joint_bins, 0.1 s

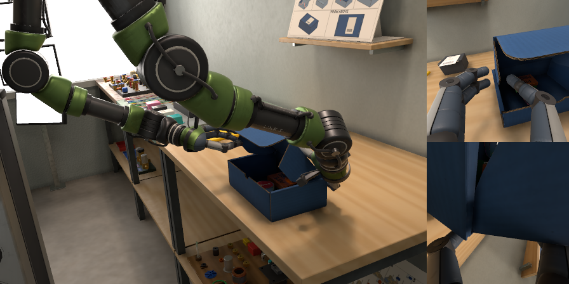R joints -2 21 45 35 -45 -114, 617 -32 894, 18 91 -38, -40 42 81, 80, tips 0 -49 145, 12 49 147, -12 48 147. L joints 4 -21 84 95 -47 -26, 475 146 938, 98 -8 -18, -12 -97 -20, 28, tips 0 24 145, 12 -23 146, -12 -20 145. Torso joints 806. Base. Camera 129 -853 1301, 26 91 -33, 95 -30 -9

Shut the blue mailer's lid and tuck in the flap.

128 128 128 128 128 128 161 128 128 128 128 128 128 128 128 128 131 119 140 119 124 133 63 128 128 128 128 128 128 128 128 128 128 128 128 128
